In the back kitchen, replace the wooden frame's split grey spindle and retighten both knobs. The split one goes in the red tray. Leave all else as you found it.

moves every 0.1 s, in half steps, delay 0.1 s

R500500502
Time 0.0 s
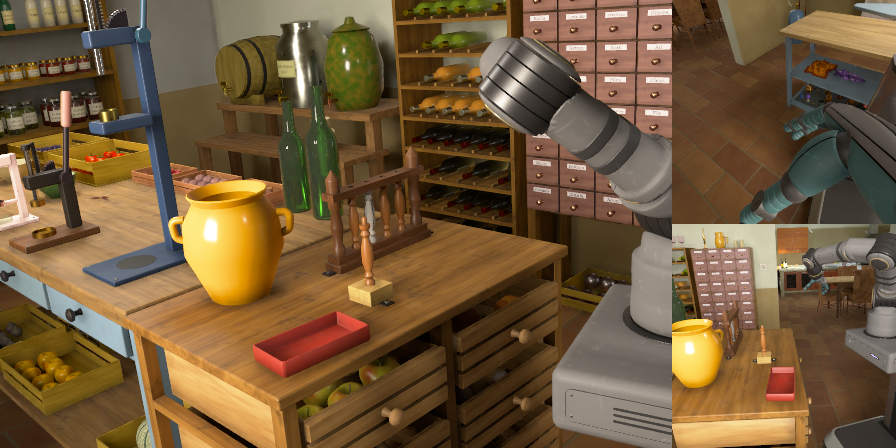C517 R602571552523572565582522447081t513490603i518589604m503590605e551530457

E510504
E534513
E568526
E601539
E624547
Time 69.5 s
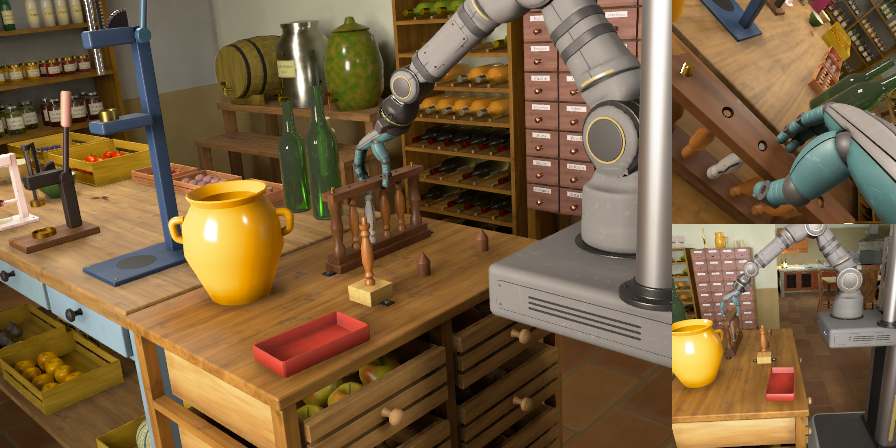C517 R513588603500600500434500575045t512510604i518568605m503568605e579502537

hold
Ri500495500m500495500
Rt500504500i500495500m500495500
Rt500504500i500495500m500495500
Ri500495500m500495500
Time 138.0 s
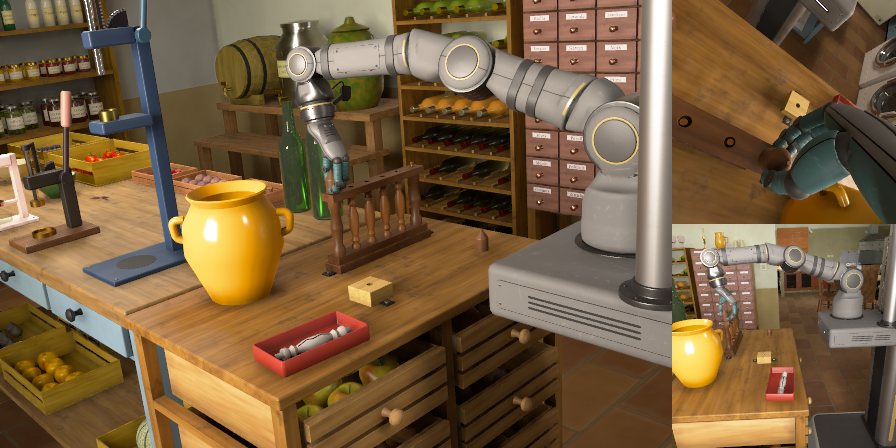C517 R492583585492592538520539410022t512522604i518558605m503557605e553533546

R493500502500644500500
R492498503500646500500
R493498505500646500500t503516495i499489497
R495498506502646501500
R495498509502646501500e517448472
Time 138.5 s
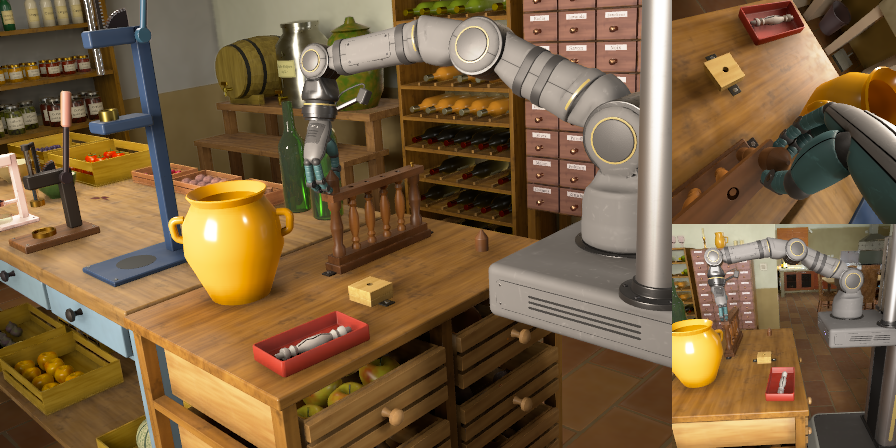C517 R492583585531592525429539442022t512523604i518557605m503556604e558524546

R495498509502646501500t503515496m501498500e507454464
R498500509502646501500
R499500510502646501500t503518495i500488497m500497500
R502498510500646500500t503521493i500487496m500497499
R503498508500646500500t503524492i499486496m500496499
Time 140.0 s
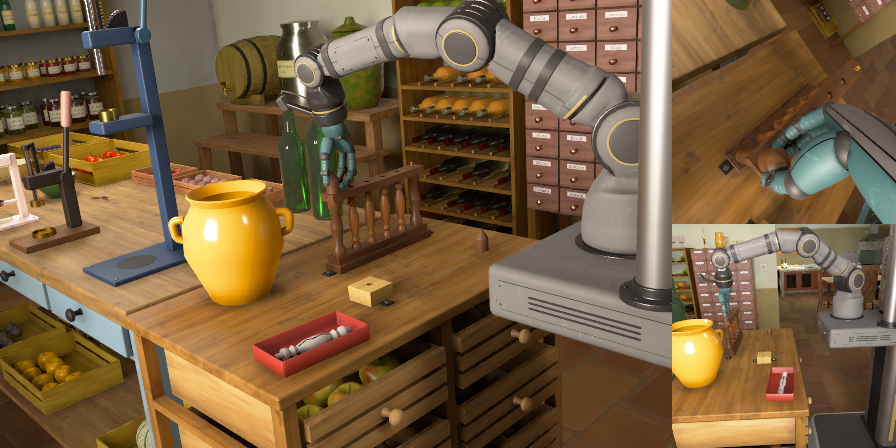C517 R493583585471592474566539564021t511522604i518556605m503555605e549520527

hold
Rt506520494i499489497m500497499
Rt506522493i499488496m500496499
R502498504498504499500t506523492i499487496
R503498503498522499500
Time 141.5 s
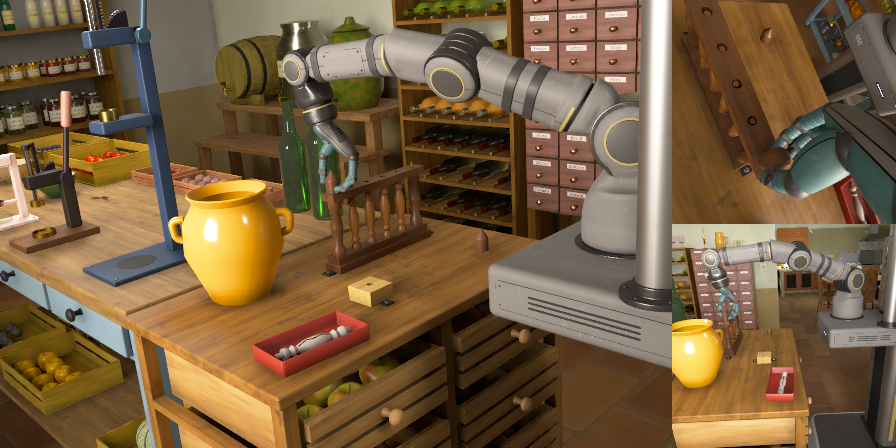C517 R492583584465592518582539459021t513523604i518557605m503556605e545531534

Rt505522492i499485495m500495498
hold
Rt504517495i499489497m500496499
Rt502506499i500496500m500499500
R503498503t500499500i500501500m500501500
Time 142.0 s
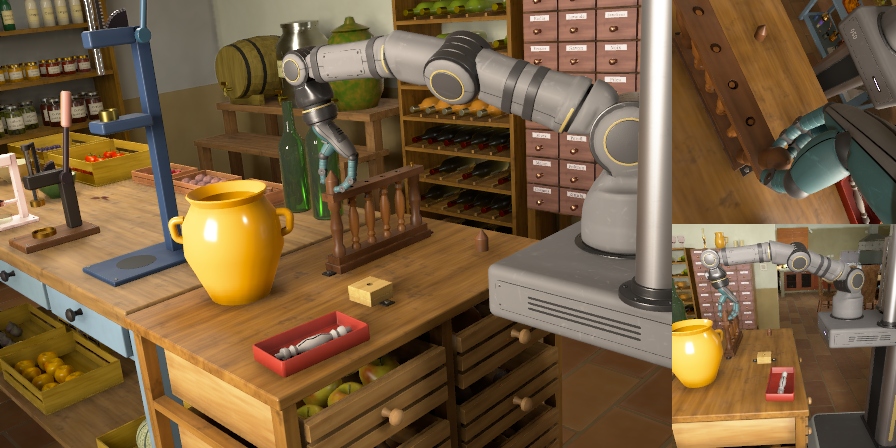C517 R492583584466592518582539457022t513523604i518558605m503556605e546531534

R503498503499496502500t500499500i500501500m500502500
R503498503499492502500t501498500i500502500m501503500
R503496503500480500500t501498500i500502500m501503500
R503496503500462500500t501497500i500504500m500504500
R503496505500426500500i500502500m500503500
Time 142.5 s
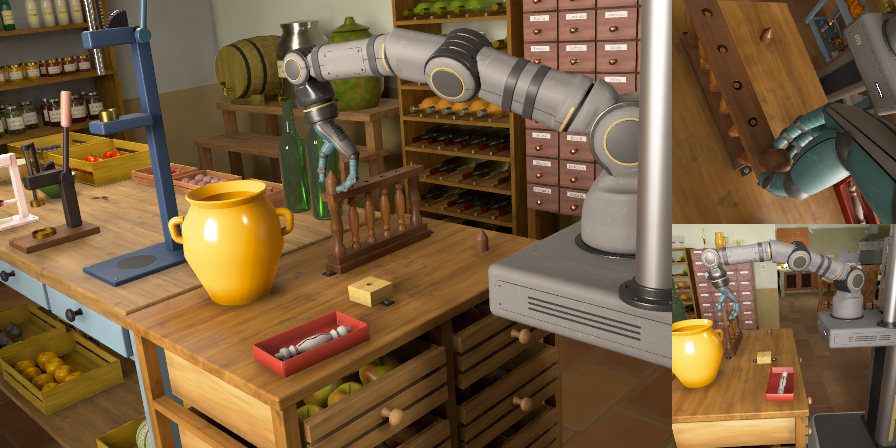C517 R493583585463592513587539470030t513519604i518562605m503560605e546530534

R502498507500394500500t500497500i500501500
R501498508500372500500
R499500507500364500500
R499498507500362500500
R498498506500362500500
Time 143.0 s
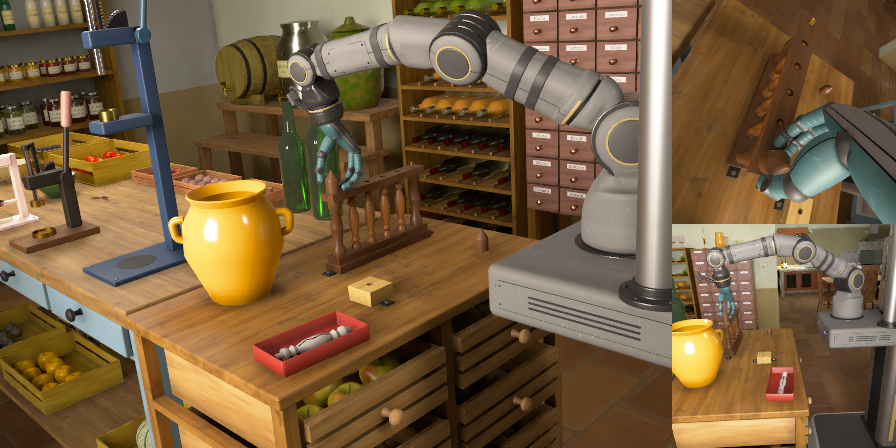C517 R493583585466592480579540547033t513517604i518562605m503561605e548522529

R495498506501362498500
R495500506501362498500
R492500503500362500500
R493498502500362500500
R494498500500362500500
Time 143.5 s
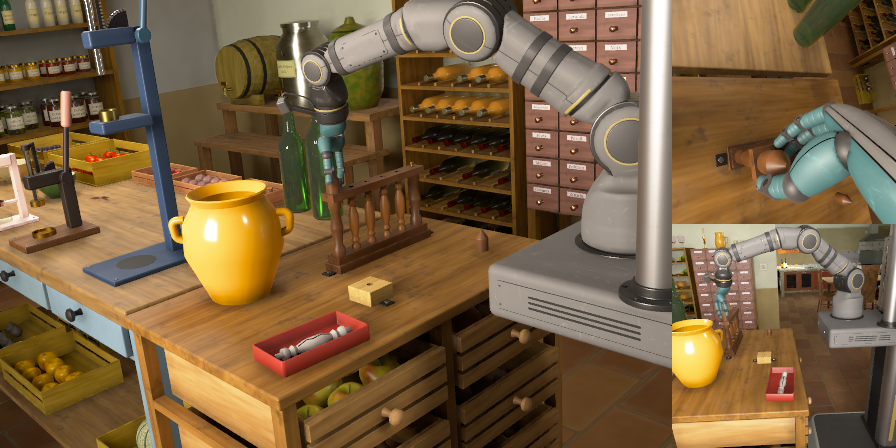C517 R492583585501592461498539592033t513517604i518562605m503561605e554515530

R494498498500364500500
R495498496500364500500
R495500496500364500500
R497500495500362500500
R498500493498362499500
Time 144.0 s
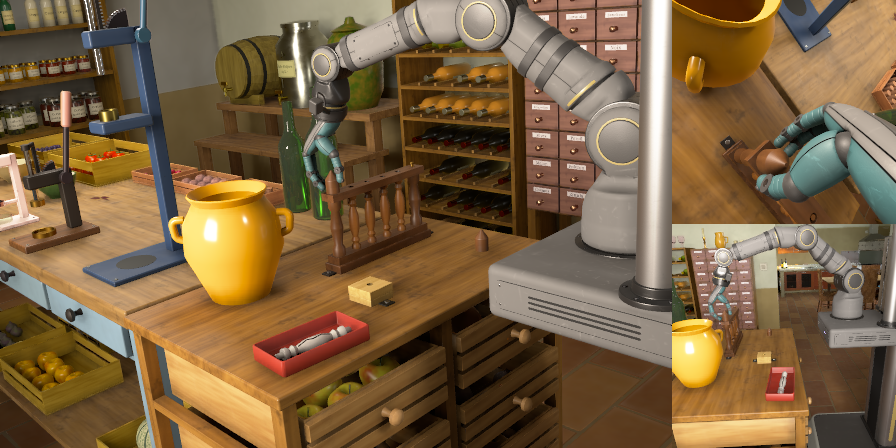C517 R492583585534592482420539545033t513517604i518562605m503561605e559515537

R500498494497362500500
R502498494497362500500
R502500494499362502500
R505500494500362500500
R505500494500362500500
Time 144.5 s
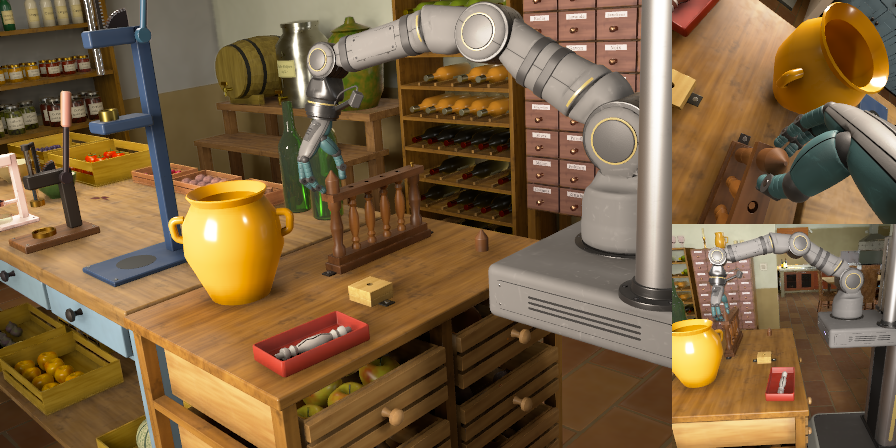C517 R492582585533592520421539452033t513517604i518562605m503561605e559523545

R508500497500362500500
R508500497500364500500
R510500498500364500500
R508500499500364500500
R510500501500362500500
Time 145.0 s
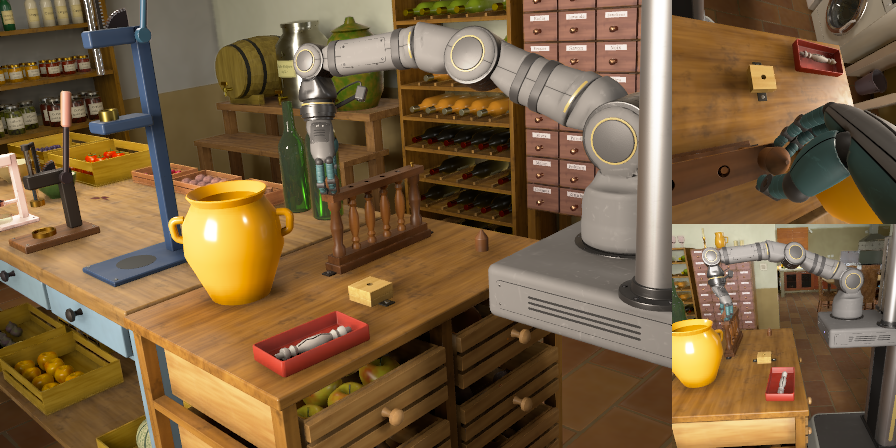C517 R492582585499592539502539408033t513517604i518562605m503561605e554532547

R509502502500362500500
R507502504501370498500
R506502502501410498500
R504500501498454499500
R502498501
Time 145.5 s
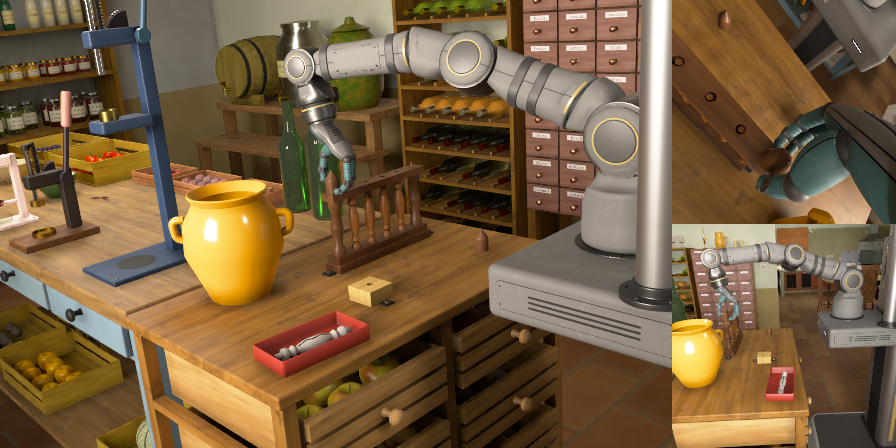C517 R493583585471592526568539439033t513517604i518562605m503561605e553532545

R502498501500498500500
hold
hold
R502500501
Rt500503500i500497500m500498500
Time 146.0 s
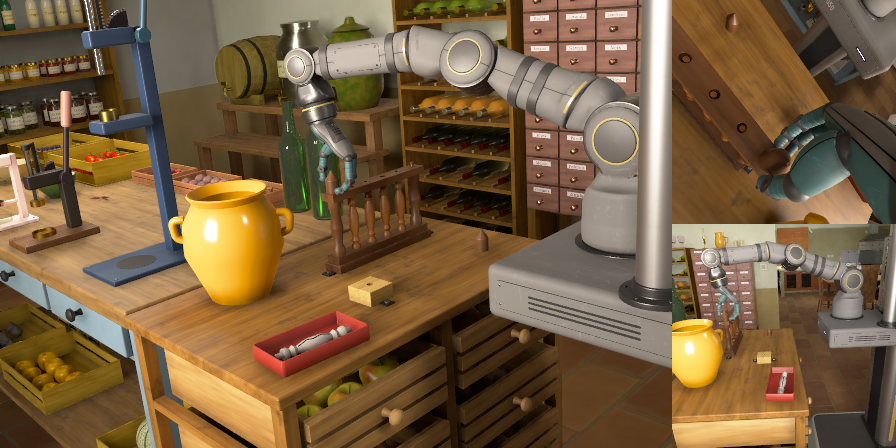C517 R493583585471592526569539439033t513517604i518562605m503561605e553532545

Rt500506500i500495500m500496500
hold
R500498500500502500500t500505500i500495500m500496500
Rt500503499i499498499m501500500
R500500500500504500500t501512497i499492498m500498499
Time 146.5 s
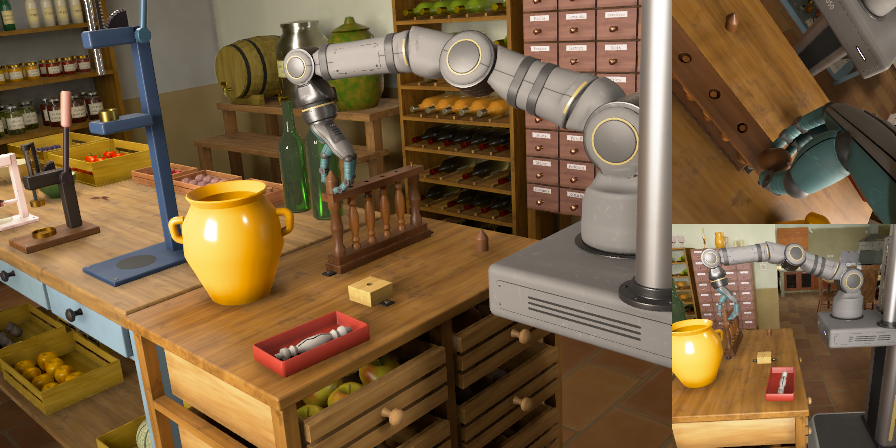C517 R493583585471592526569539439024t513521605i518558606m503557605e553532545

R502500501500506500500t501521493i499487496m500495498
R500498500500518500500t502522492i499485495m500494498
R500498497500536500500t502523492i499485495m500493498
R497498497499564502500
R497498497500588503500
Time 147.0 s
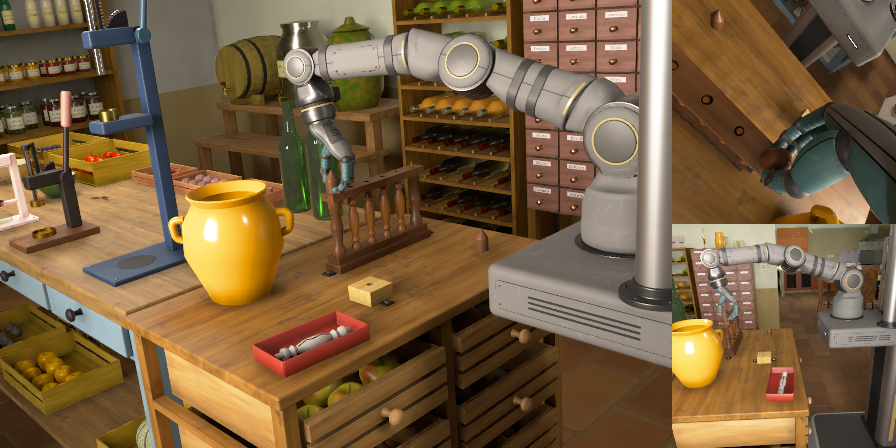C517 R493583585479592533550539422021t512523604i517556605m503557604e552533546

R494498498502604501500
R494498498502608501500
R493498499500610500500
R492498501502610501500
R493498502500610500500
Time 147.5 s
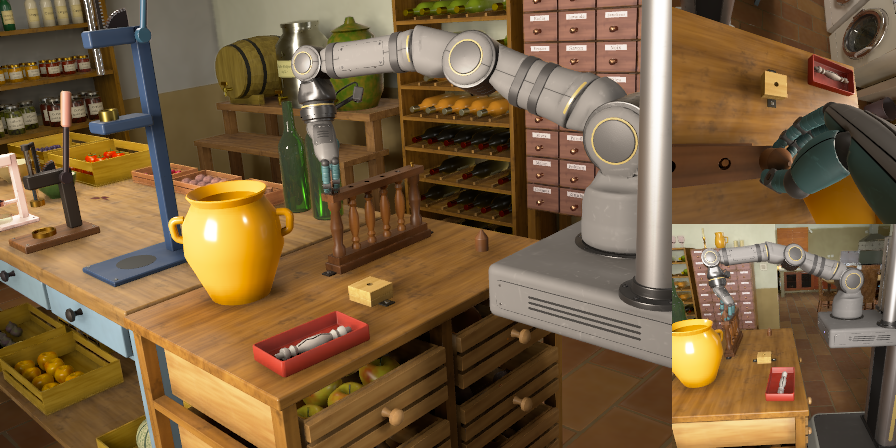C517 R493583584507592538484539409021t513523604i517556605m503556604e555531547

R492498503502606501500
R493498505502596501500
R495498503502578501500
R497498503502550501500
hold
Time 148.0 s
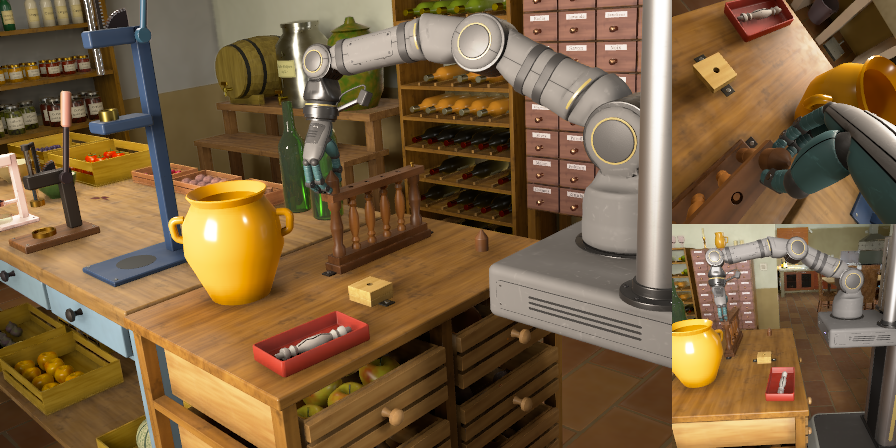C517 R492583584529592526431539438021t512523604i518556605m503556604e558524546

hold
hold
Rt503518494i500489497m500495498
R497498503501498498500t501506498i500496499m500498499
R499496502501496498500t500499500i500501500m500501500
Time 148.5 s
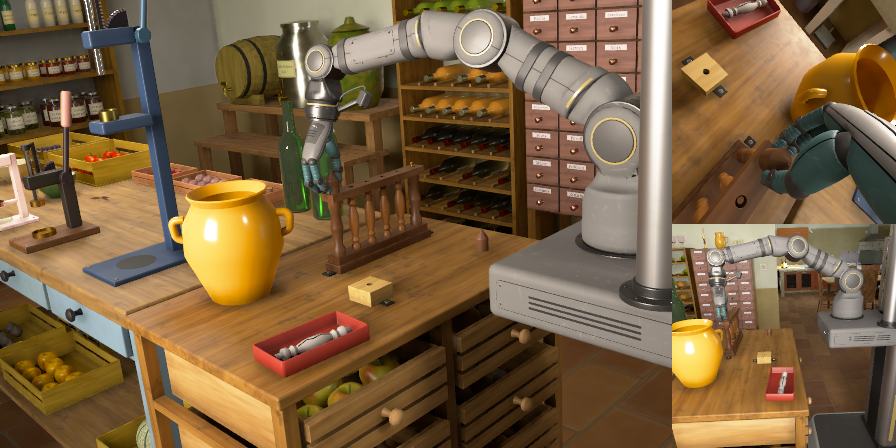C517 R492583584529592525429539441021t512522604i519556605m503556604e559524546

R499496502501492498500t500499500i499501500m500502500
R500496500500480500500t500499500i499502500m500503500
R501496498500464500500t500498500i499502500m500503500
R504496498500438500500t499497500i500504500m500503501
R505498497500418500500t499497500i500503500
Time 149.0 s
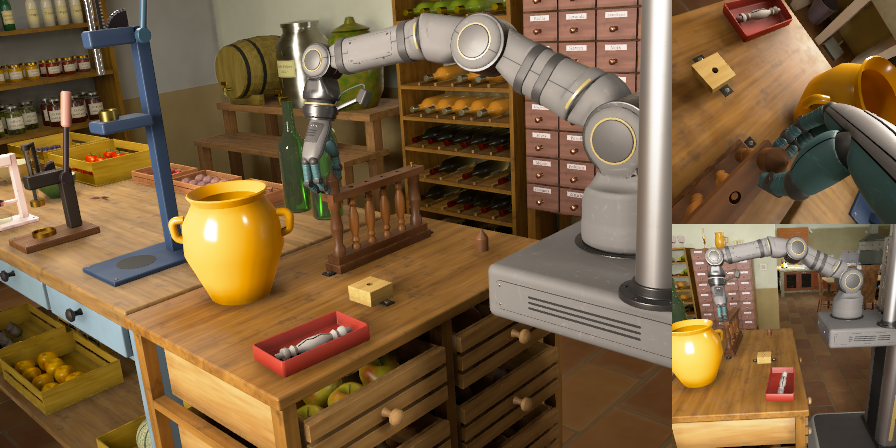C517 R492582585524592531442539428028t512519604i518560605m503559604e557526546

R507500498500406500500t500497500i500501500
R507500498500402500500m500501500
R507502501501400498500t501499500i500500501
R507502501500406500500t501500500i500501500m500501500
R506502500500434500500
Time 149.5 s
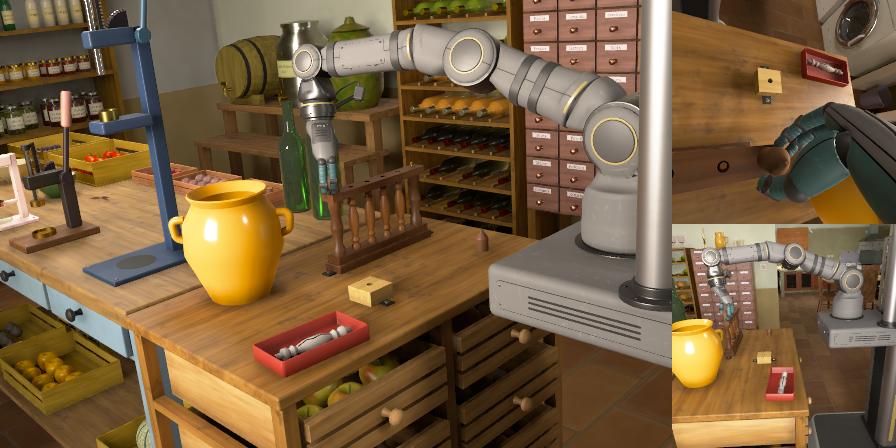C517 R492583585497592539506539408033t512516604i518561606m503561605e554532547

hold
hold
hold
hold
Rt500505500i500496500m501495500
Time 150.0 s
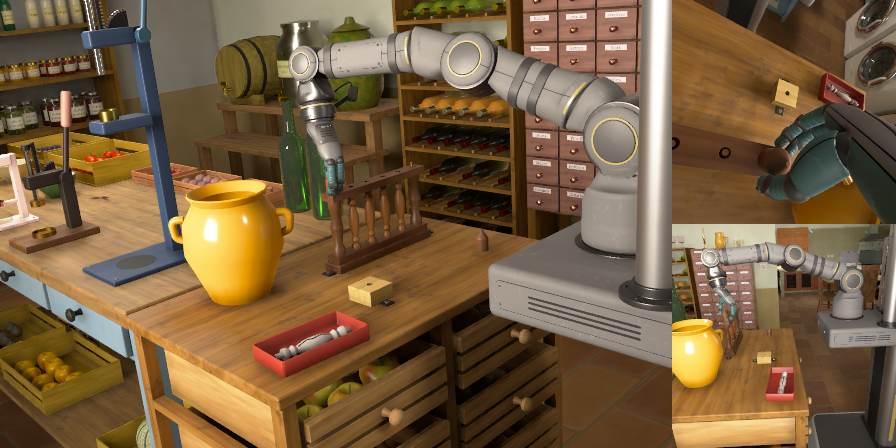C517 R492583584492592538519539410033t512516604i518562605m503561605e553532546

hold
R502498501500502500500t500505500i500496500m500495500
Rt500504500i500495500m500495500
R502500501500504500500t500499500i500498500m500495500
R502500501500506500500t500501500i500499500m500499500
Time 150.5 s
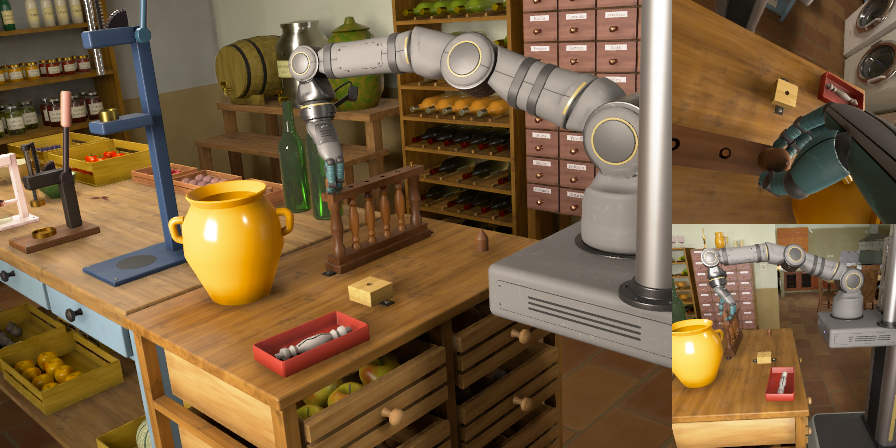C517 R492583584492592538518539410024t512520605i518558606m503555606e553532546

R500500503500518500500t501513497i500493498m500497498
R499498502500536500500t502524492i499487496m500494497
R496500502500568500500t503523492i499486496m500493497
R496498502500596500500t503523492i499486496m500491497
R495498503500614500500t505525490i499484494m501490496
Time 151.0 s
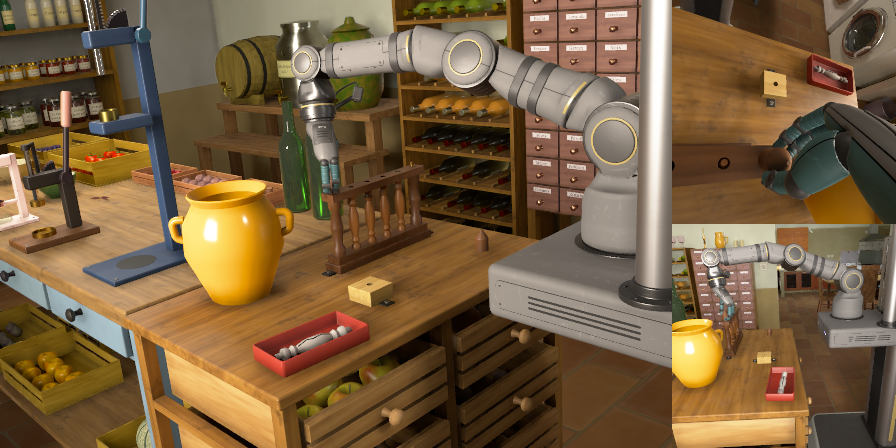C517 R492583584510592538477539411021t510523604i518556605m503556605e555531547

R493498505502616501500t506528489i499482494m501489496
R493498505502596501500t508529487i499482493m501488495
R496498505502570501500
R497498503502538501500t511530487e501482490
hold
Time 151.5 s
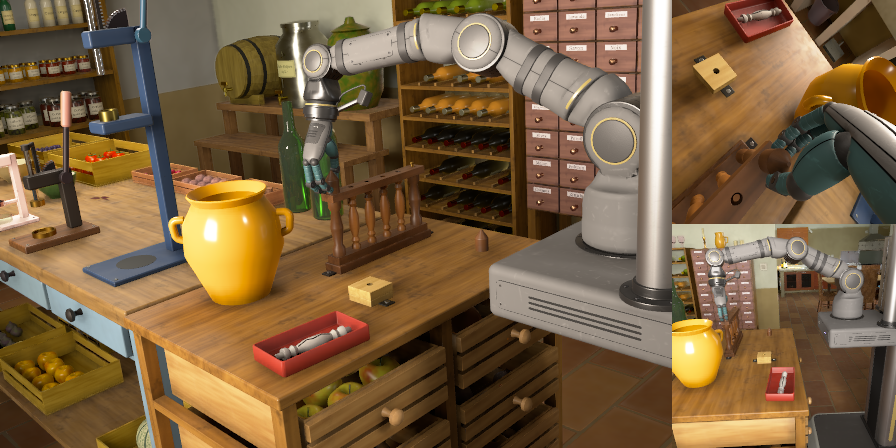C517 R492583584528592526433538437020t506523603i519555605m504556605e558525546

hold
Rt514530487
hold
R497498503503504500500t515530487
R497498503503512500500
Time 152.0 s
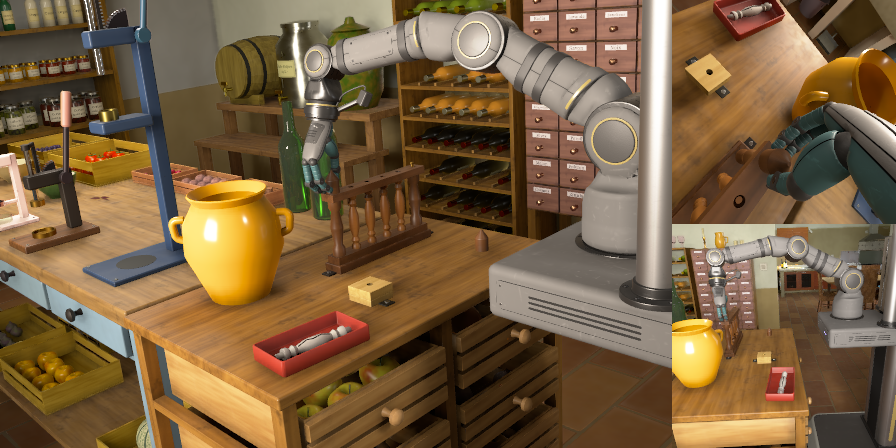C517 R492583584528592525431538438020t506523604i519555605m504556605e558524545

R497498503503524500500t516530487
R497498503501532498500
R498498506501534498500
R498498506503532500500t516531486
R499498504503530500500
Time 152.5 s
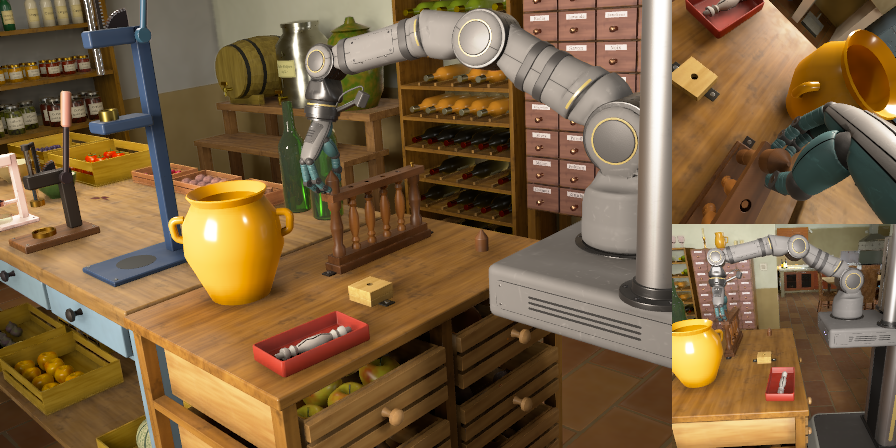C517 R492583584534592518420538453020t507523604i519554605m504556605e558523545

hold
R497498503503512500500t518531486
hold
hold
Rt519531485i497483493
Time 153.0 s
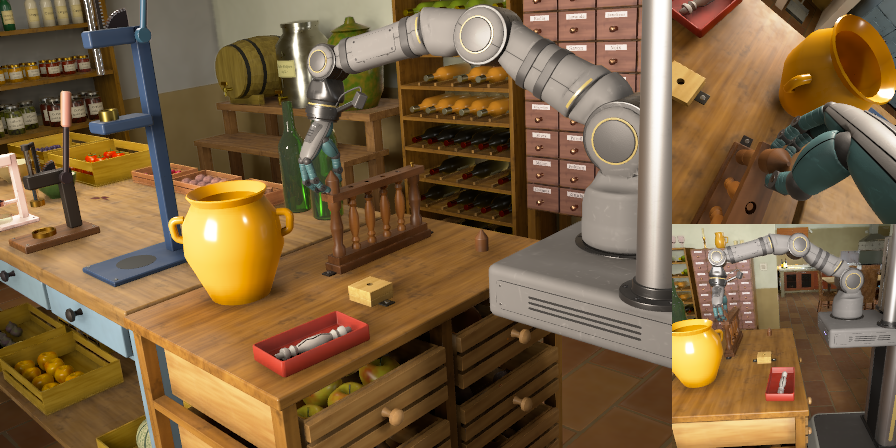C517 R492583584535593515416538460020t507523604i519554605m504556605e559522544

Rt514524490i498487495m500490496
Rt506509498i499495499m500497499
Rt500499500i500501500m500501500
Rt500499500m500502500
R502496501t500498500i500502500m500503500
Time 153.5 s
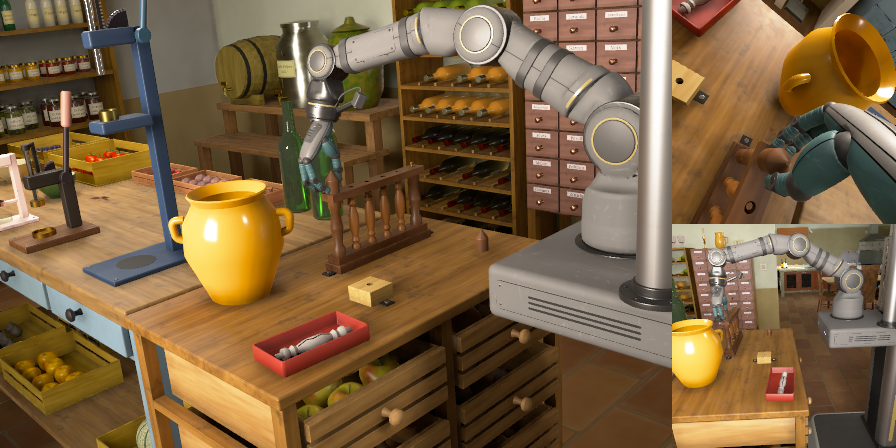C517 R492583585535592516416538461023t507521604i520556605m504557605e559522544

R502490501501492498500t501498500i500502500m500503500
R503480500501478498500t502494500i500506500m500506500
R501462498501456498500t503492500i499510500m500507500
R505446497500438500500t504494500i498508500m500505500
R518438497500432500500i498503500
